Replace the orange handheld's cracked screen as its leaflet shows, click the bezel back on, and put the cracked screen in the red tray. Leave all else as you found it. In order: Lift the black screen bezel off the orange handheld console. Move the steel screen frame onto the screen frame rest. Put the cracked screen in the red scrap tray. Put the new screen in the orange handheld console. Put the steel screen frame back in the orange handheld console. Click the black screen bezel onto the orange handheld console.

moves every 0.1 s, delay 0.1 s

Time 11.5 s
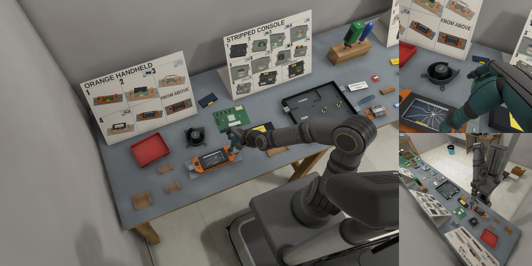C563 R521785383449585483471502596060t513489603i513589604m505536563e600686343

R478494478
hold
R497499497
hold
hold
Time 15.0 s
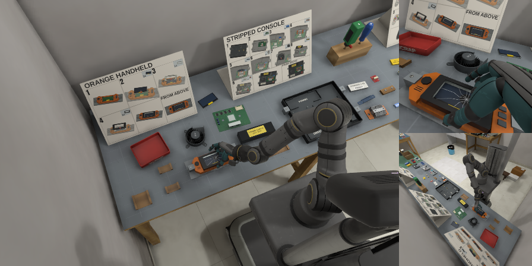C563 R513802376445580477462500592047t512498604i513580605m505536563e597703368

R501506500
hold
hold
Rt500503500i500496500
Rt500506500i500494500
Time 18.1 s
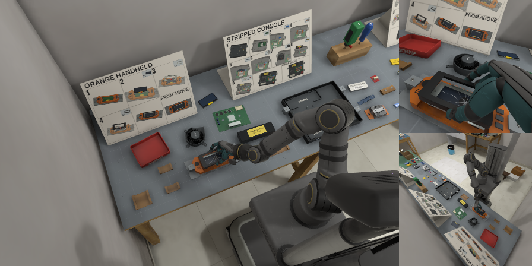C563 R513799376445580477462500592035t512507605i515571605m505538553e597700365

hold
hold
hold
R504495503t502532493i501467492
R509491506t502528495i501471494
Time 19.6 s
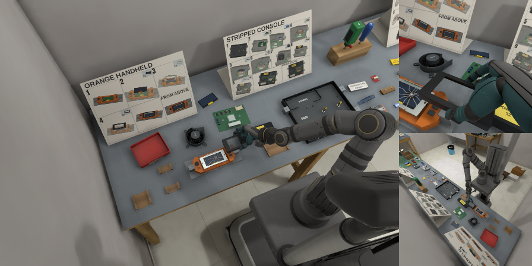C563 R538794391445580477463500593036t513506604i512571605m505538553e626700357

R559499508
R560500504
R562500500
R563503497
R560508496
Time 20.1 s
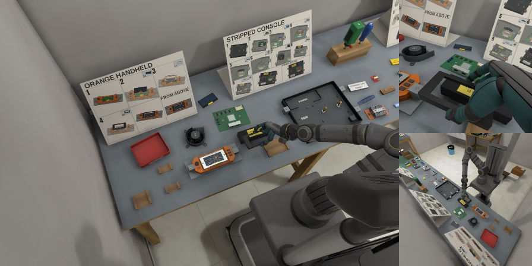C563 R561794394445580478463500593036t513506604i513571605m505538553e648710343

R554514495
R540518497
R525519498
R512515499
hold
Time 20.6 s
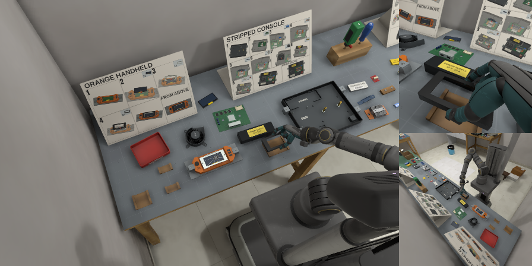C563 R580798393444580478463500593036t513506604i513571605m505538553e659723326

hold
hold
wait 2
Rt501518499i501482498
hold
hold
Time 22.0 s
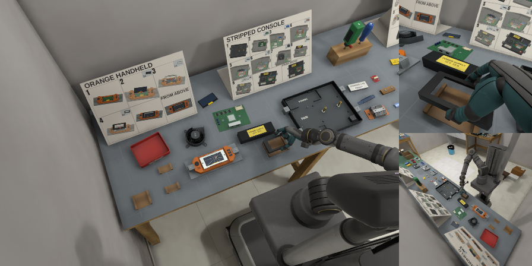C563 R581801393445580478463500593036t513506605i513571605m505538553e660724327

R499515500
R499514500
R499512500t501514499i501486499
Rt500505500i500495500
Rt500499500i500501500
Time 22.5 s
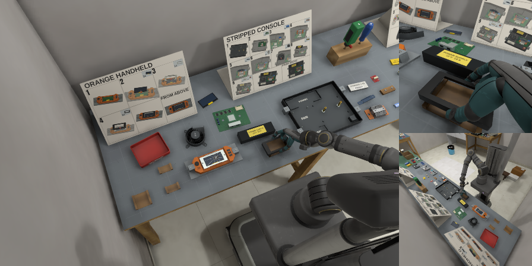C563 R581806393445580477462500592036t513506604i513571605m505538553e661727329

Rt500499500i500501500
Rt500498500i500502500
Rt500498500i500502500
Rt500495500i500506500m500500501
Rm500499505
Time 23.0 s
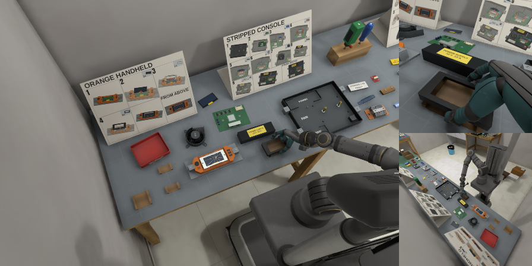C563 R581807393445580477462500593041t513502604i513575605m505538553e661727330

Rm500500505
Rm500500505
Rm500500505
hold
hold
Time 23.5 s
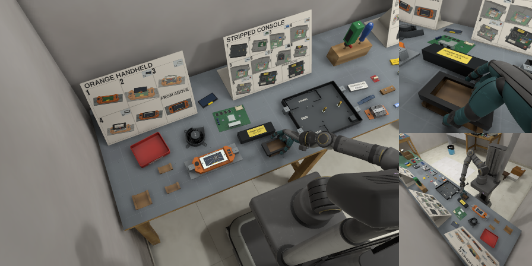C563 R581807392445580477462500593047t513498604i513579605m505537561e661727330

Rm500500501
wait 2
R500494501
R499486501
R491473502
R481464503t500503500i500497500
R462465505
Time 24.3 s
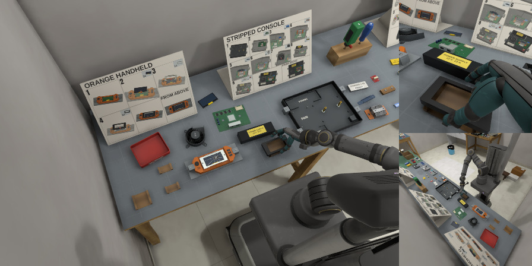C563 R580802393445580477462500593047t513498604i513579605m505537562e660725329

R445473506499500501500t500509501i500492501m500500499
R431484505t500501500i500499500m500500501
R424492503499500502500t500506500i500494500m500500499
R422496498t500499499i500502499m500500501
R422499492t500504500i500496500m500500499
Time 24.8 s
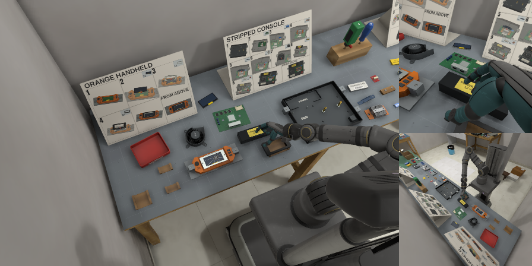C563 R559794394445580476462501592037t513505605i513572606m505537562e649711343

R424499484500501502500t500498500i500503500m500500501
R426500477t500498500
R429500469
R433501464501500502500
R439504463
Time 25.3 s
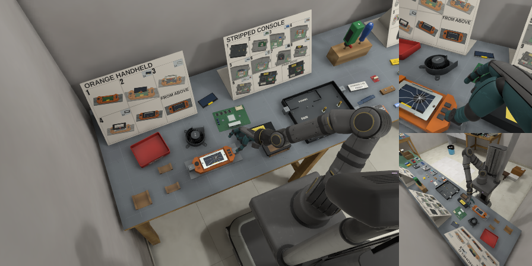C563 R531794387443579476462501593039t513504604i513575606m505537563e621700360

R447508465
R461512474500500501500
R475514483
R487511492
R495507496
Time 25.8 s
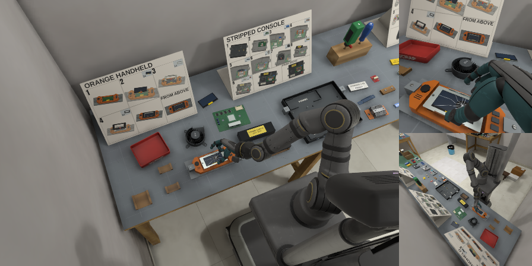C563 R514797377442578476462500593040t513503604i513575605m505537563e601699365

hold
hold
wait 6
R501504500
R501508500
R501512500e500512511
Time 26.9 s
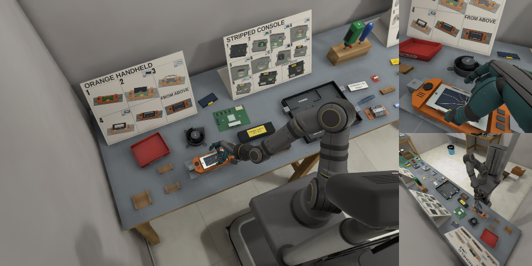C563 R513799376442578476462500593040t513503604i513575605m505537563e599701367

R501513501e499513512
R501512501e499512511
R501510501e498510509
Re499507506
R500504500
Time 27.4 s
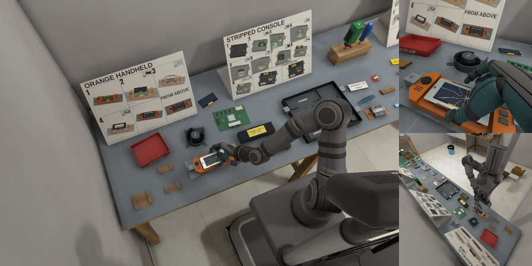C563 R513803376442578476462500593040t513503604i513575605m505537563e598705371

hold
Rt500503500i500498500
Rt500505500i500496500
Rt500505500i500496500
Rt500504500i500496500
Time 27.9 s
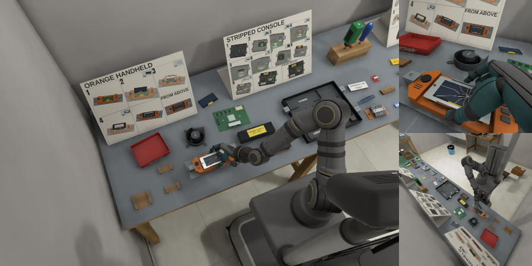C563 R513804376442578476462500593037t513506604i513573605m505537563e598707372

Rt500504500i500496500
Rt500499500i500501500
Rt500506500i500494500m500500499
Rt501513499i501486499m500500497
R501499501t501519497i502480497
R501496501m500500497
R500493501t501521497i502480497m500500497
R500490500
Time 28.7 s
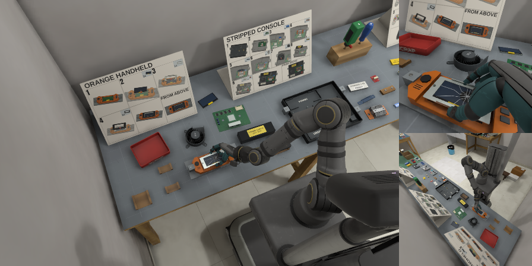C563 R513804376442578476462500593030t513510604i513569605m505537559e598706371

R500489500m500500497
R500486500
R501485501
R501488501m500500498
hold
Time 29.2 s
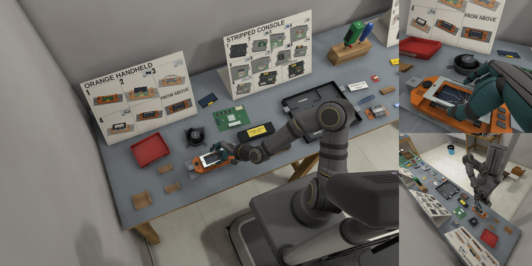C563 R513799376442578476462500593030t513510605i514569606m505537556e599703368

hold
R500498500m500501498
R500499500
hold
R500499500
R497496498
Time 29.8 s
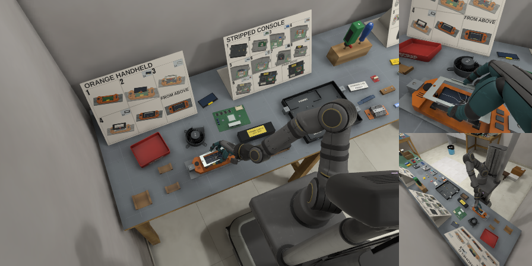C563 R513798376442578476462500593030t513510605i514569606m505538553e599701367

R491493495
R479491488
R465490481
R453492474500501500500
R445494469
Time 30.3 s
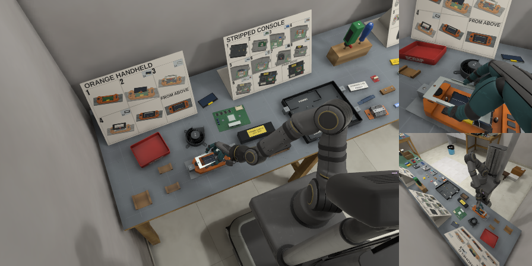C563 R509796373442578476462500593030t513510605i514569606m505538553e595699365

R440497465e448508492
R437498463e447513492
R435499461t503520497e447517491
R434499461e447519488
R434499460e448521486
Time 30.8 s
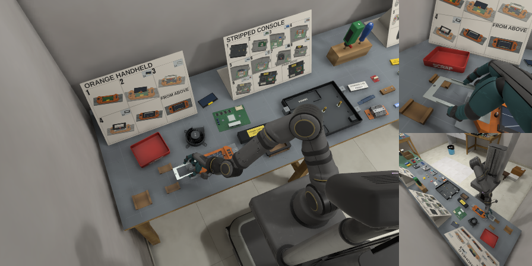C563 R484795360442578477463500593030t513510605i514569606m505538553e576702362

R434499461e450524483
R435500461e451527481
R435501462e453531479
R438505463500501500500
R441509465
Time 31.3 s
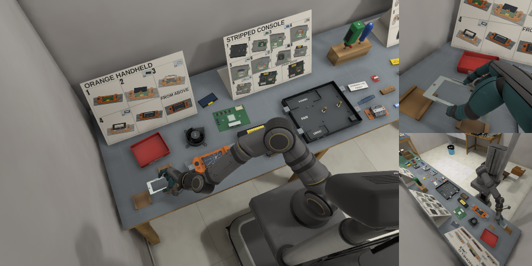C563 R459795345442578477463500593031t514510605i514569606m505538553e558711356

R451516471
R461522477
R474527485
R485528492
R493524498
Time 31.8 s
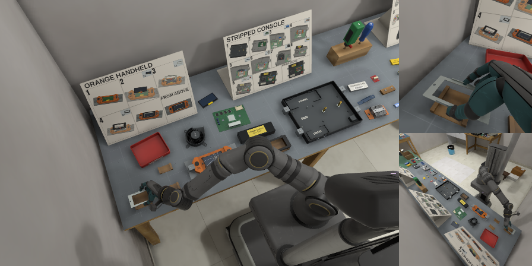C563 R443802335442578477464501593031t514510605i514569606m505538553e544724347

R497517500t500520497
R499510501
hold
hold
hold
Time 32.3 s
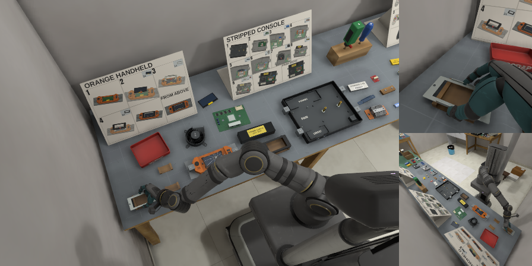C563 R441808334442578477464500593030t513510605i514569606m505538553e541730346

hold
Rt501519497i500482497
Rt501511500i500491500m500500501
Rt500497502i500506502m500499504
Rt500488501i501514500m500500505
Rt500483499i500516498m500499507
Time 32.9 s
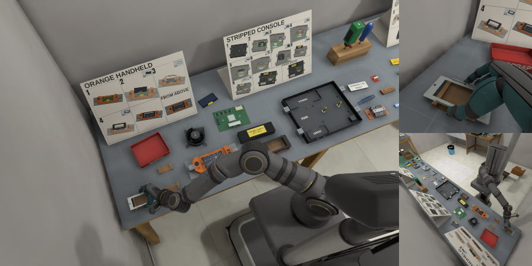C563 R441808335442578477464500593032t513510605i513571607m505537554e541730346

Rt500483497i500513497m500499506
hold
Ri500503499m500500502
hold
R501496500
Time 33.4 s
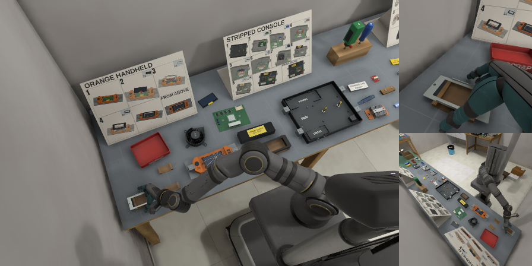C563 R441808335442578477464500593059t513490603i513588604m505536562e541730346

R501491500
R506481503
R514470509
R528467517t500505501i500495501
R543470525t500509500i500490498e533459523
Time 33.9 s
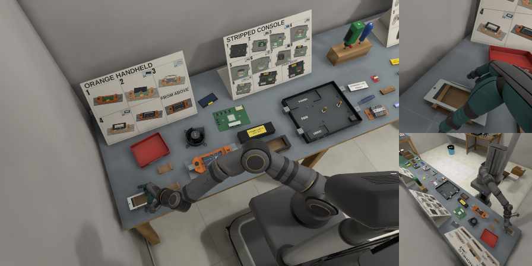C563 R442804335442578477464500593061t513489603i513589604m505536562e543726347

R555479532t500512495i500488494e540460527
R563488536t500513489i500491492
R566494538500499500500t500505494
R568498538t499504494i500498496
R568500539t499503500i500496499
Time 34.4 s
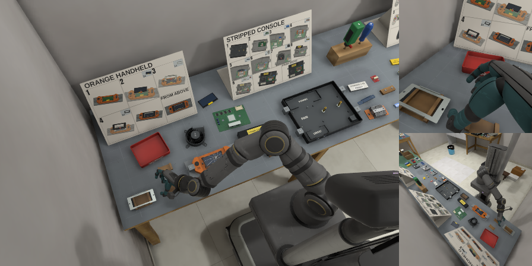C563 R461796346441578477464500593037t513505596i513573597m505536562e556712355

R569500539t500502497i500499497
R569501539499500500500t500504500i500497500e552479516
R569501539t501508499i501492499m500500498e554482514
R568502539t500499499i500501499m499500500e556486513
R567503538m500500501e556489511
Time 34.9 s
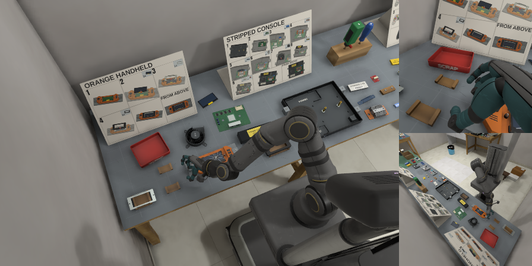C563 R483796359441577477463500593032t513509594i513570595m505536562e575703362

R563506535m500500501
R556509531500499500500
R545513525
R531515517
R518514510
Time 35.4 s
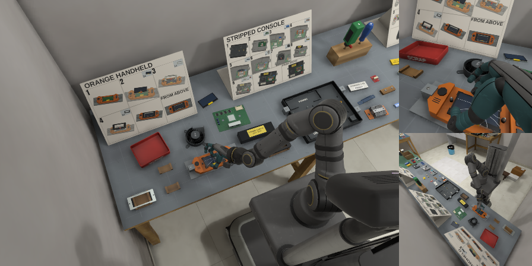C563 R508798373441577477463500593034t513507593i513572594m505536562e594701366

hold
hold
hold
hold
hold
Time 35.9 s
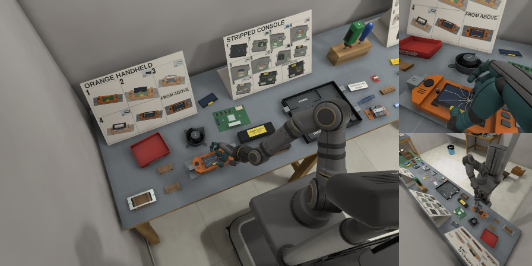C563 R512802375441577476462500593034t513507593i513572594m505536562e597704369

R500504501
R500508501
R500512501
R501513501
R501512500
R501511501
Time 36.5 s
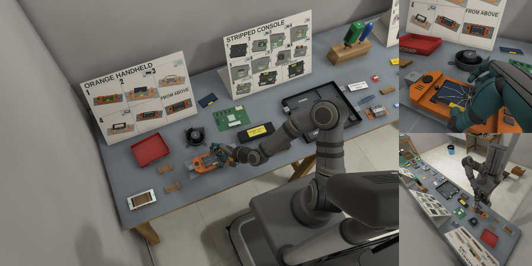C563 R512805376441577476462500593034t513507593i513572594m505536562e596706371

hold
R500504500
hold
Rt499503498i499497498
Rt499506498i499495498
Ri500495498
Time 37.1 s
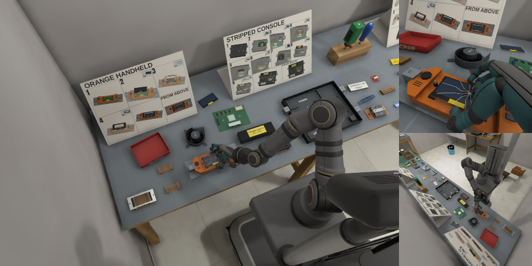C563 R512807376441577476462500593033t514508593i513571593m505536562e596709373

Ri500496500
Rt499497500
R500501500499500500500t500506499i501495499m500500499
Rt500512497i501490497m500500497
Rt501516496i502487495
R500500501i502488496m500500497
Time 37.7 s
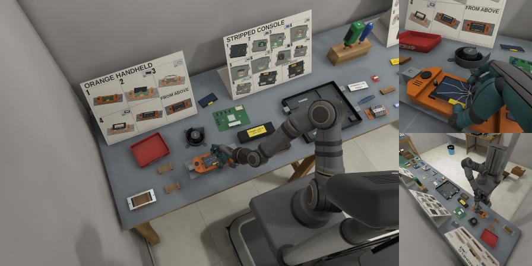C563 R512807376441577476463500593026t513512591i513565591m505537561e596709373

R500498501t501515496i502487496m500500497
R500495501
R500489500m500500497
R500484501
R500481501
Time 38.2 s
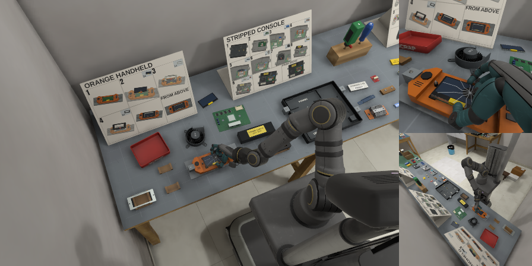C563 R512807376441577476462500593025t514513591i513566591m505537557e596708372

R501482501i502486495m500500498
R500487500
hold
Rm500501498
hold
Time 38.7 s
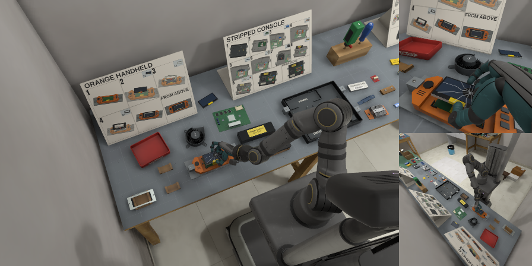C563 R512801376441577476463500593025t514514591i513566592m505537554e597703368

hold
R499496501
R495493501500501500500
R486490503
R475489505500502500500
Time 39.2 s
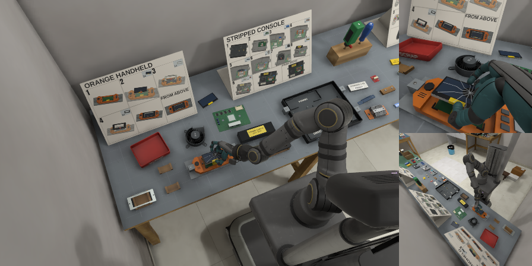C563 R511799376441577476463500593025t514514591i513566592m505538553e597702367

R464490506499503500500
R457492508499504500500
R453494508499504500500
R451496508499504500500
R450497508499504500500
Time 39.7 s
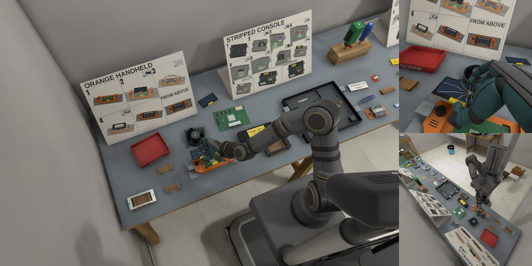C563 R500797378440577477466501594025t514514591i513566592m505538553e588701365

R450498509499504500500
R451499509499504500500
R452499509499504500500
R453499508499504500500e465515493
R455499508500504500500e467516492
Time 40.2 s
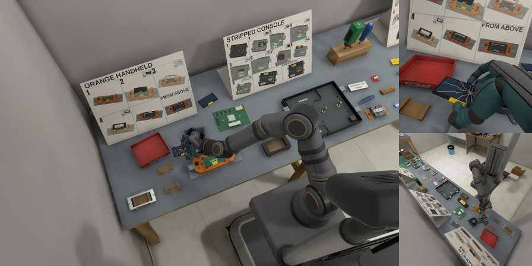C563 R479796382440577479471503596025t514514591i513566592m505538553e574705364

R457499508500504500500e469516491
R460499507e470516490
R462499506499503500500t499513496e472516489
R465499506499503500500e473516489
R467501506499503500500e475518490
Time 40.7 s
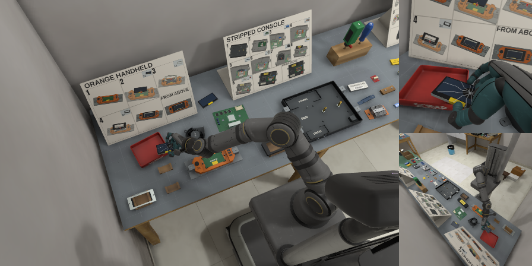C563 R463796384439577481475504597025t514514591i513566592m505538553e562711360

R468501506500503500500e477519491
R469502506500503500500
R470504505
R471506505500502500500
R473509505499502500500
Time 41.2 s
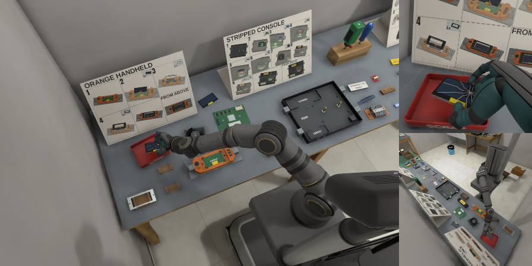C563 R452797386439577483478505598025t514514591i513567592m505538553e553718357

R479510504
R487511503
R494508502500501500500
hold
hold
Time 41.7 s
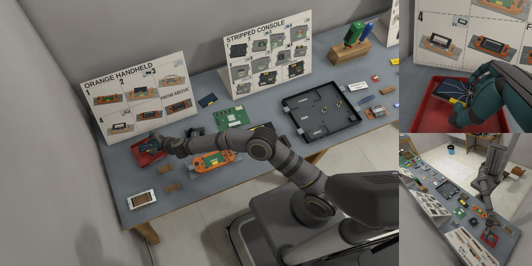C563 R445801388439577483480506598025t514514591i513567592m505538553e548727356

hold
hold
R500502501
R500506501
R499512502500501501500
R499518502
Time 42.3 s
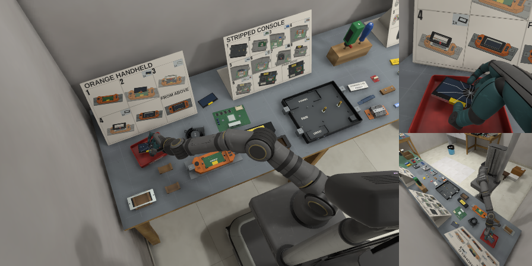C563 R444803388439577483481506598025t514514591i513567592m505538553e548728356

R499519503
R500518503
R500514502
R501510501t500510498i502489497
R500505500t500503499i501496499
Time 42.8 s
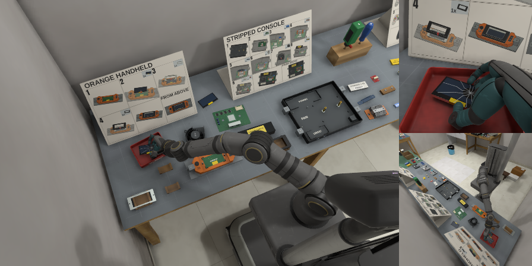C563 R444809389438577484481506598025t514514591i513566592m505538553e546733356

Rt500499500i500501500
Rt500499500i499502500
Rt499498500i499503500
Rt500497501i499503501
Rt500497501
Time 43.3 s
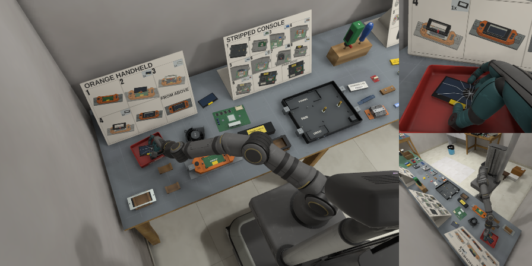C563 R444810388438577484481505598028t513512591i513569592m505538553e545734356

Ri500502501
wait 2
R501494501i500502500
R502487501t500499502i500504503
R504474503t500498502
R510465506500499500500i500501501m500499504
R524463515501497500500i500499499m500498506
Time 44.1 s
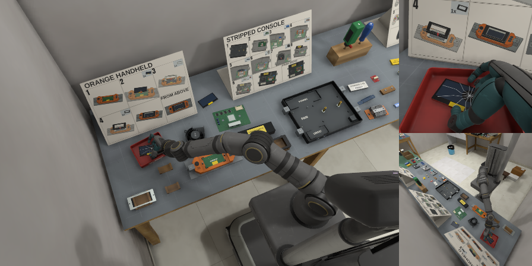C563 R444808389438577484482506598034t513509593i513573595m505538553e546732356

R539468525501494499500t500499499m500499507
R553477533502492499500i500499500m500500505
R561486537501490499500m500500504
R565493538501490499500m500500502
R566498539501489499500
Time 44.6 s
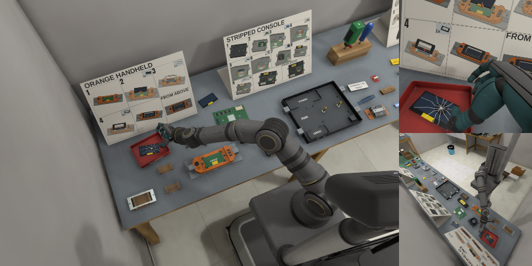C563 R457797397439577482475503597034t513507593i513572594m505536561e557718361

R567500540501489499500
R566500541501489499500
R565499542501490499500
R563499544502490499500
R560499547502489499500
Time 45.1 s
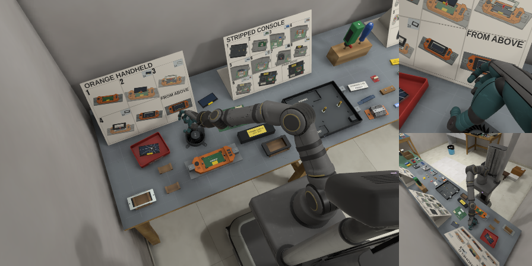C563 R479796410443578476463502593034t513507593i513572594m505536562e577715373

R556500552502489499500
R549500558501489499500
R541501563501490499500e505522512
R531503566501491499500e491533513
R522507566502492499500
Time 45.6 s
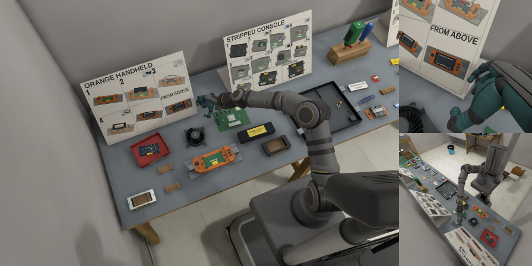C563 R501796431448580469450501587034t513507593i513572594m505536562e589719378

R514516555502493499500
R509525542
R505527526501497500500
R503525514
R502517506
